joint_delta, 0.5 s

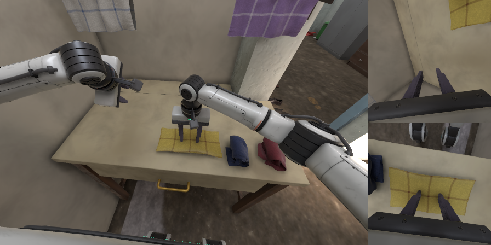R joints 67 4 -74 72 64 -96 64, 488 18 794, 1 0 -100, 0 100 0, 56. L joints 84 55 -79 121 49 -91 -23, 545 272 970, 63 20 -75, -77 1 -64, 44. Torso joints 320. Base. Head 6 49. Camera 147 8 1287, 66 7 -75, 10 -100 0

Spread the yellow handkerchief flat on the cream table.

R498500499498499503499490 L500500500499500500499500 B500500500
